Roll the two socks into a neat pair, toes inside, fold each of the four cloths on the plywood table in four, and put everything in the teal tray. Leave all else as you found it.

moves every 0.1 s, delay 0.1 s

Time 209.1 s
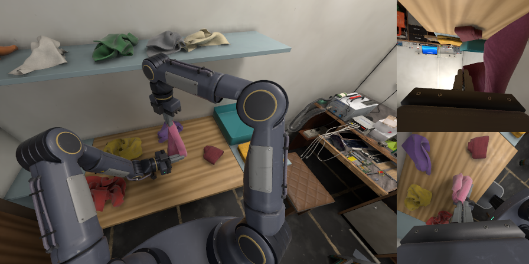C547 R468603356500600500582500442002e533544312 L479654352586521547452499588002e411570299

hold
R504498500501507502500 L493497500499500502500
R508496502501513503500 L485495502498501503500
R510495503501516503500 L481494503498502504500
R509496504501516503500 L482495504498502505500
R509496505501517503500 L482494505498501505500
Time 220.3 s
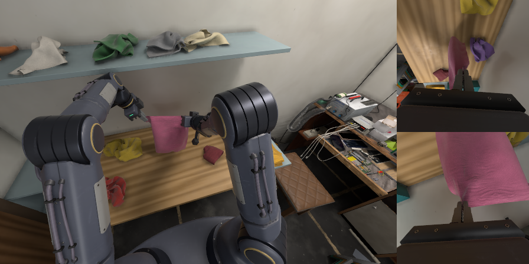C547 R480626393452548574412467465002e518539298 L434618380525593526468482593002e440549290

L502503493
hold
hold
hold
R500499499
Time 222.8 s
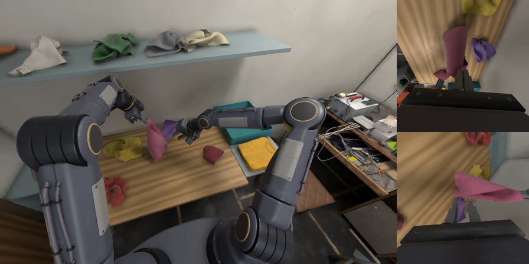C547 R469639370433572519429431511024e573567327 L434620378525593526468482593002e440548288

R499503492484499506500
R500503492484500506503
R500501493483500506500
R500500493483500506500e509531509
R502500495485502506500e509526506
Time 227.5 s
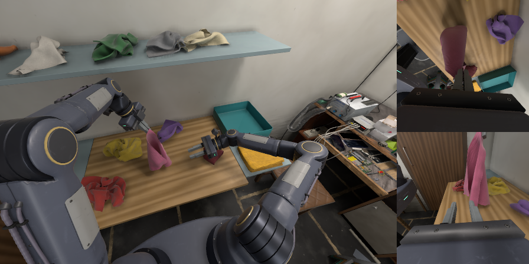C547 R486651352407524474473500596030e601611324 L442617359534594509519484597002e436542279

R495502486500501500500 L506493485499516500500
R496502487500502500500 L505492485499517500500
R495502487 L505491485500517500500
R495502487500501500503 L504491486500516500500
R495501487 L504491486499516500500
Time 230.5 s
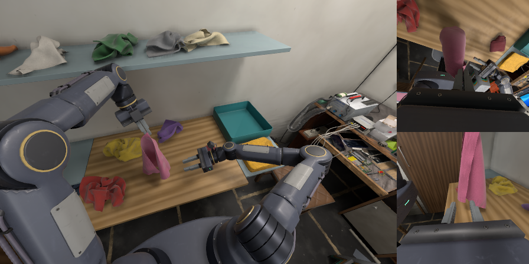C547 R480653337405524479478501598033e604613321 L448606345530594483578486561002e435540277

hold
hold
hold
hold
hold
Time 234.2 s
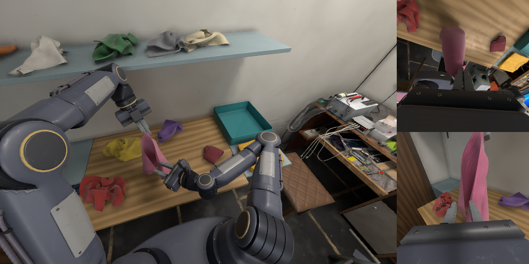C547 R455636326414524544546501589030e571619343 L449606345530594483578486561002e435540276

hold
hold
hold
hold
hold
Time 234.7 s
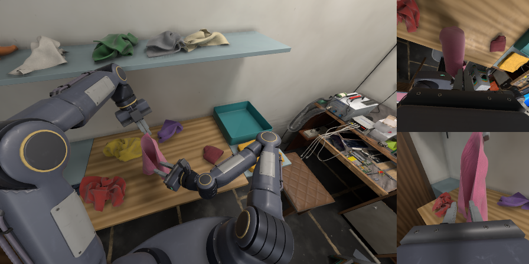C547 R455636326414524544546501589030e571619343 L449606345530594483578486561002e435540277

hold
hold
hold
hold
R492500503
R485501507
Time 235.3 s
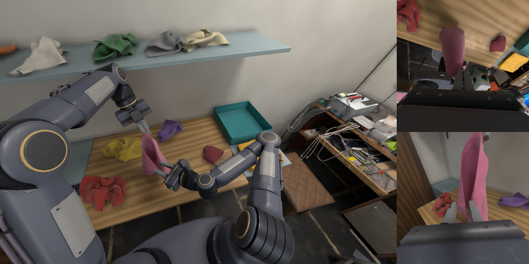C547 R454636327414524544546500589030e570619344 L448606345530594483578486561002e435540277

R482502508
R485503506
R490504504
R494505502
R497506500500499500500
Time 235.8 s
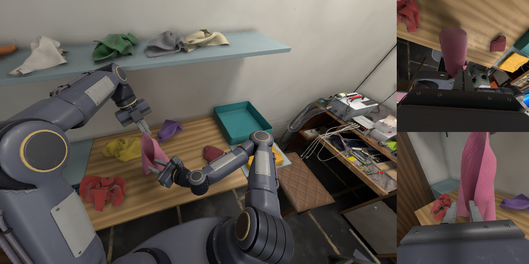C547 R448638330414524544546501589030e564620345 L449606345530594483578486561002e435540276

R500507498500497500500
R502509497501496500500
R503511496501496500500
R503512496500496500500
R502511496500496500500
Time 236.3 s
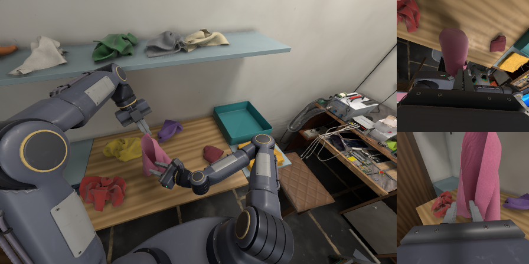C547 R448643329411524539541500591030e567623344 L449606345530594483578486561002e435540276

R502511497500496500500
R502510498500496500500
R502509498500496500500
R501508498500496500500
R501508498500496500500
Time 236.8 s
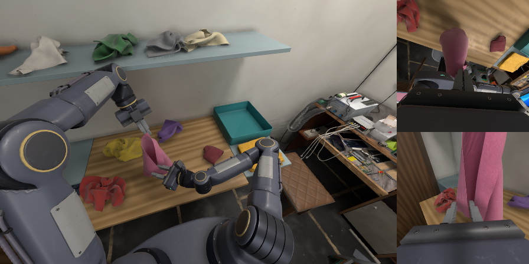C547 R449649328408524532533500594030e574628341 L449606345530594483578486561002e435540276

R501507499500497500500
R501504499500498500500
hold
hold
hold
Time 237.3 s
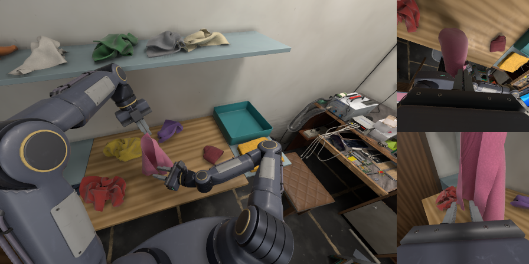C547 R449651328407524529530500595030e576629340 L449606345530594483578486561002e435540276

hold
hold
hold
hold
hold
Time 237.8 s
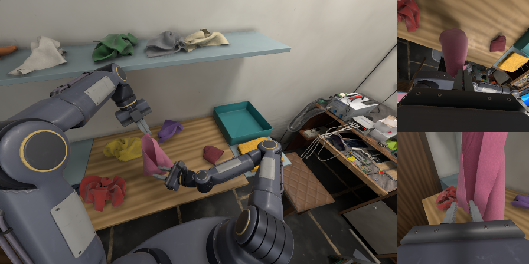C547 R449651328407524529530500595030e576629340 L449606345530594483578486561002e435540276

hold
hold
R500500499
hold
hold
hold
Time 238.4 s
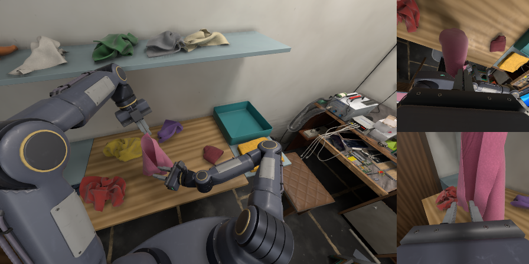C547 R449651328407524529530500595030e576629340 L449606345530594483578486561002e435540276

hold
hold
hold
hold
R500499499500500499470
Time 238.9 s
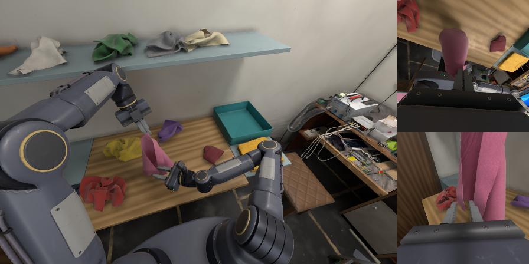C547 R449651328407524529530500595030e576629340 L449606345530594483578486561002e435540276

hold
hold
hold
hold
hold
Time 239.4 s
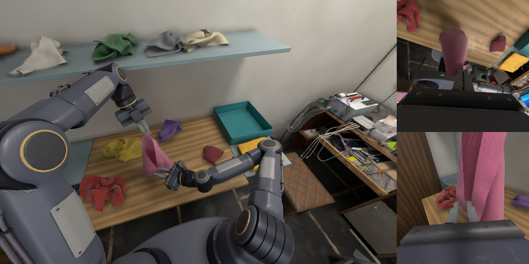C547 R449651328408525529530500595003e575628340 L449606345530594483578486561002e435540276

hold
hold
hold
hold
hold
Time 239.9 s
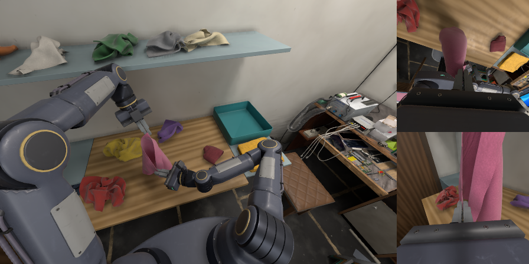C547 R449651328408525529530500595002e575628340 L449606345530594483578486561002e435540276

hold
hold
hold
hold
hold
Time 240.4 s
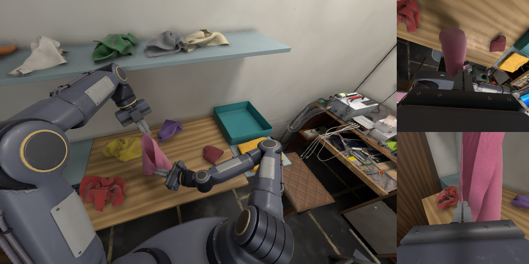C547 R449651328408525529530500595002e575628340 L449606345530594483578486561002e435540276

hold
hold
hold
hold
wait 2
R505499504500497498500 L498498494504505499500
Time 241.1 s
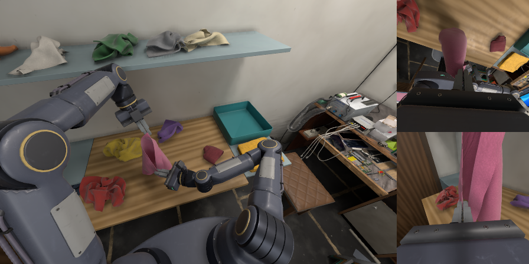C547 R449651328408525529530500595002e575628340 L449606345530594483578486561002e435540276

R511499510499494495500 L497498490507510498500
R514499511499493494500 L496497487509512497500
R514498511499493494500 L496498488509512497500
R513498510499493494500 L496499488509512497500
R514498509499493493500 L497499489509512497500
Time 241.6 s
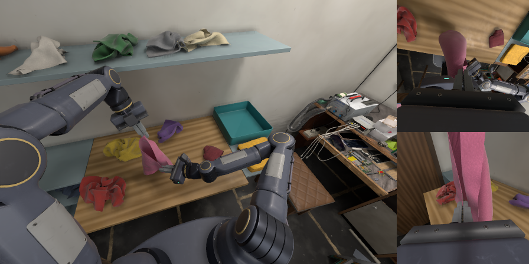C547 R455651333407532520521499598002e582613338 L447605341531594490586477546002e431537269

R514498508499493494500 L497498489509512497500
R514497507499493494500 L497499489509512497500
R514497506499493494500 L497499490509512497500
R514496505500493493500 L497499490509513497500
R514496504499493494500 L497499490509512497500
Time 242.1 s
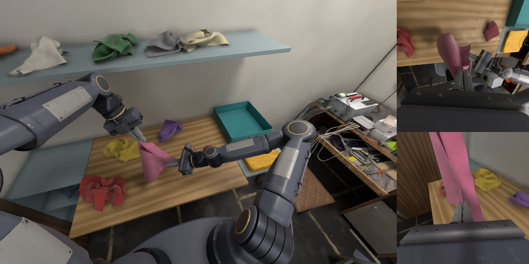C547 R463650338410544506507500600002e585588332 L446605335536593499592465518002e425534258

R515496503499493494500 L498500491509512497500
R516496502499493493500 L498500491509513498500
R515495501500494493500 L498500491510513498500
R516494500500495492500 L498502492510514498500
R516493498500495493500 L498504492510514498500
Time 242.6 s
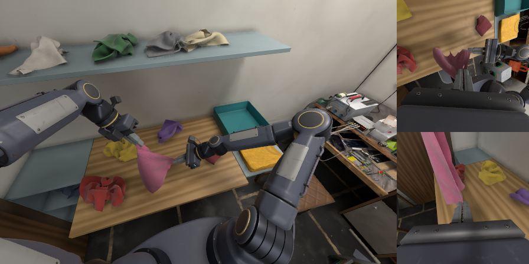C547 R470648340416553496496501600002e584575326 L445605331540592505592461493002e422534251

R516491498500494493500 L498505492510514498500
R517491498500494493500 L498505492510514498500
R517490497500495492500 L498506493510514499500
R516489496500495492500 L498507493510514499500
R515489496500494493500 L499508493510514498500
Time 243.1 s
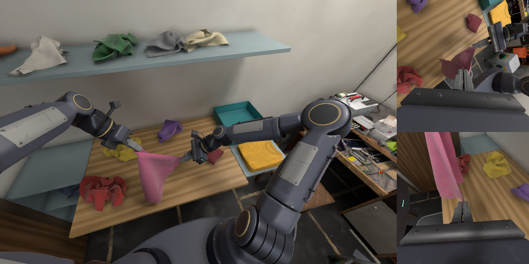C547 R480643339425565488486502599002e580558315 L444609327545589511584463460002e419534245

R515488497500494493500 L499508493510514498500
R515488496499495493500e496487487 L500508493510514498500
R514489496500495493500e496488488 L501507492510514499500
R514489496501496492500e495487486 L501507492510513499500
R513488495503497492500 L501507491510513499500
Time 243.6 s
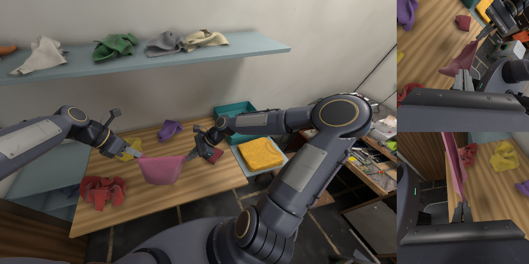C547 R487638338435573482477504597002e578552309 L444613325550585515571469436002e418534243

R512487494503498492500 L500508491510513499500
R512487494503499493500 L501508491510513499500
R512487495503499493500 L501508491510513499500
R512486494503498492500 L501508491510514500500
R512486494504498492500 L501509491510513500500
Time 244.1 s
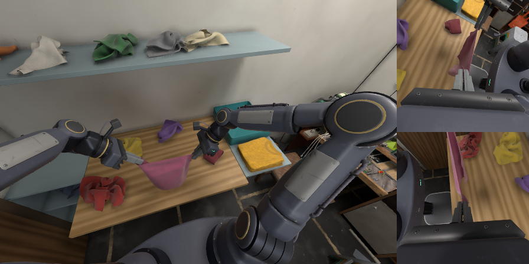C547 R493631335446583484475502597002e575544299 L445617321556581518553482417002e417534241

R512486494504499492500 L501510490510513500500
R512485493503499492500 L501510489510513500500
R511486494503498493500 L501509490510513500500
R508491497502499496500 L499506493506508500500
hold
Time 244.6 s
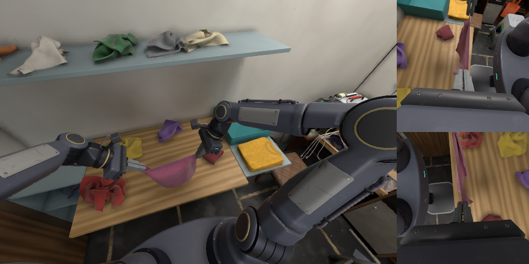C547 R498624332458590487472500596002e572538288 L447623317562576519532498405002e416534240

hold
R504499501
hold
hold
hold
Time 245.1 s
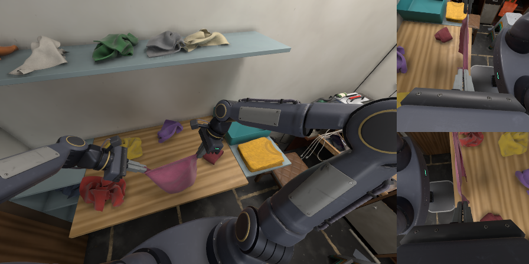C547 R498623331459590488471500596002e572538287 L448623316563575519529500404002e415534241

hold
hold
hold
hold
hold
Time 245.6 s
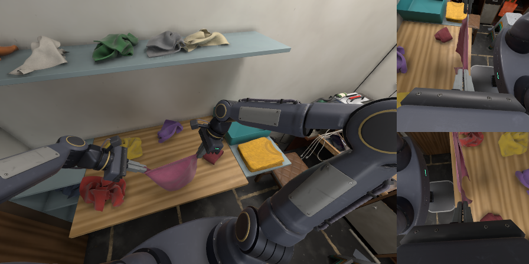C547 R498623331459590488471500596002e572538287 L448623316563575519529500404002e415534241

hold
hold
hold
hold
hold
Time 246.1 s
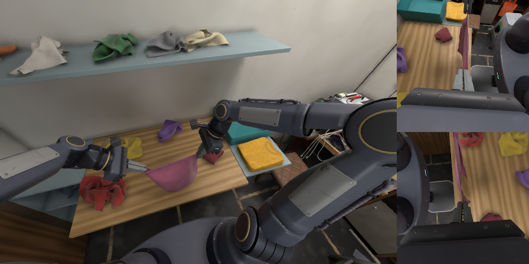C547 R498623331459590488471500596002e572538287 L448623316563575519529500404002e415534241

hold
hold
hold
hold
hold
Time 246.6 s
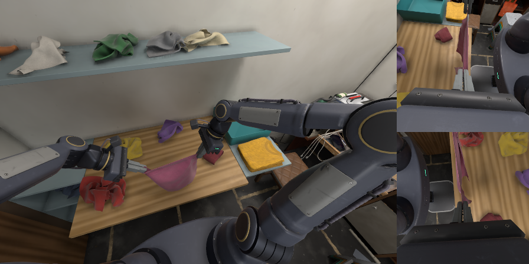C547 R498623331459590488471500596002e572538287 L448623316563575519529500404002e415534241

hold
hold
hold
hold
hold
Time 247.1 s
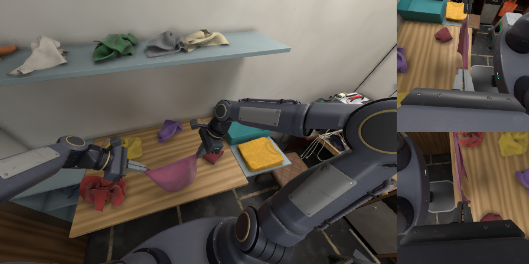C547 R498623331459590488471500596002e572538287 L448623316563575519529500404002e415534241

hold
hold
hold
hold
R502499501 L497500499
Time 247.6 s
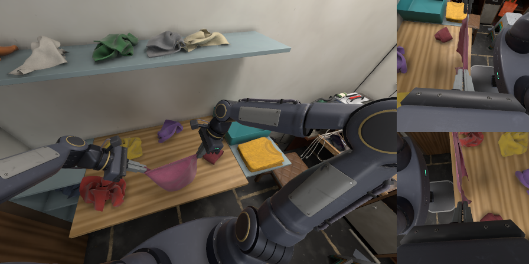C547 R498623331459590488471500596002e572538287 L448623316563575519529500404002e415534241

R500499500 L499500499
R499499500 L500500499
R498499500 L501499499
hold
hold
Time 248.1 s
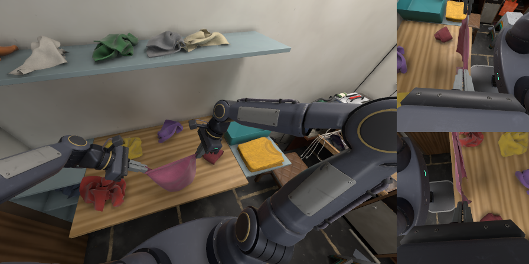C547 R497623331460591488472500596002e572538288 L449623317562576519529500404002e416534241

hold
hold
hold
L499500499
hold
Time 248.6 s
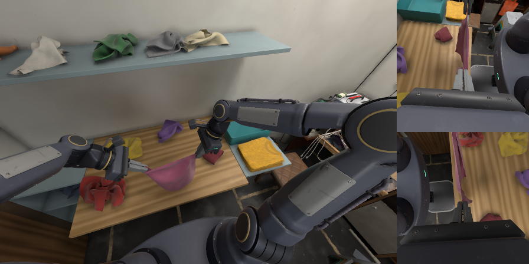C547 R497623331460591488472500596002e572538288 L449623317562576519529500404002e416534241

hold
hold
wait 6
R500500499 L500499499495495501500
L500499499491489501500
R499499499 L500499499489485500500
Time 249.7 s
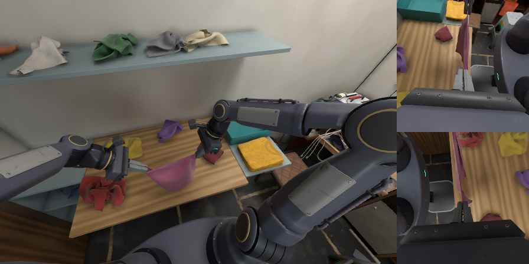C547 R497623331460591488472500596002e572538288 L449623317561577519534496406002e416534241

L500499499489485500500
L501500499489485500500
L501500499489485500500
R499500499 L501499499489485500500
L501499499490486500500
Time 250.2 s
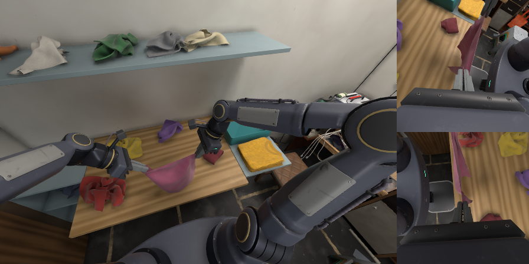C547 R497623331459591488472500596002e572538288 L449623317556581519558478421002e417534239

L501499499490486500500
L501500499490486500500
R499499499 L501499500489485499500
L501500499489485499500
L500499499490486500500
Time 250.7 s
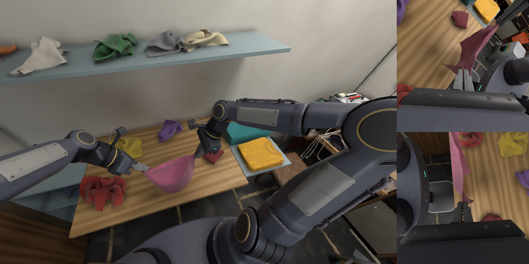C547 R496623331459591488472500596002e572538288 L449623317552584518574466442002e417534239

L500499499490486500500
L500499499489485500500
L500500499490485500500
L500500499491485499500
L501499499491485499500
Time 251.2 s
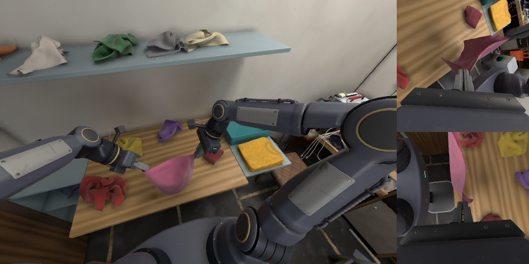C547 R496623331459591488472500596002e572538288 L449623317548587515586457471002e418533240

L501499499492485499500
L500499499492484499500
L500500499492484499500
L500500499492484499500
L500499499492484499500
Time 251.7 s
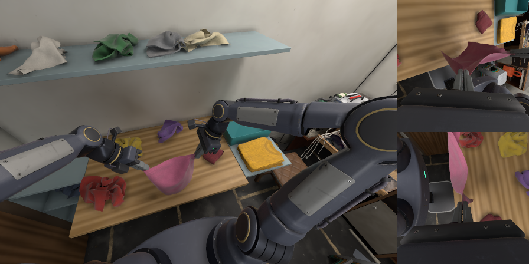C547 R496623331459591488472500596002e572538288 L449623317545588515588453507002e419533240

L500499498492484499500
L501499499492485499500
L501500499492485499500
L500500499491484499500
L500499499492484499500
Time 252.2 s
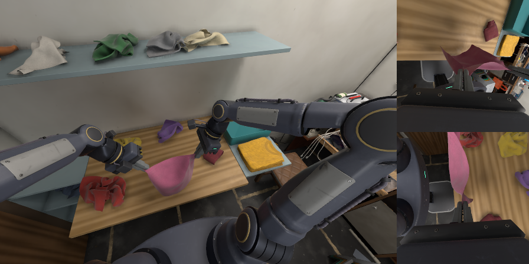C547 R496623331459591488472500596002e572538288 L449623317543589514582455535002e419533240

L500499499492484499500e505498501
L500499499492484499500
R500500498 L501499499492484499500
L500500499492484499500
L500500499492485499500
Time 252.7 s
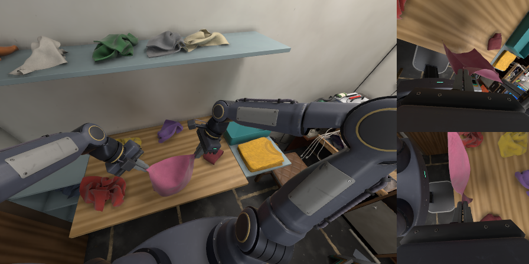C547 R496623331459591488472500596002e571538288 L449623317541590513566461564002e421533241

L500499499492484498500
R501499499 L500499499493484498500
L499500499493484498500
R501499499 L499500498493484498500
R501499500 L499499498493484498500
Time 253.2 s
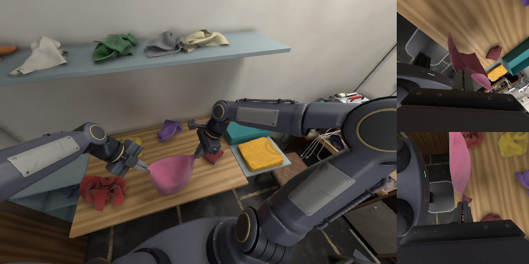C547 R496623331459591488472500596002e571538288 L449624317540591512540470587002e421532241

R502499500 L499499499493484498500
L499499499493484498500
R502500499 L499500499493484498500
L499500498493484498500
R502499500 L498499498493484498500
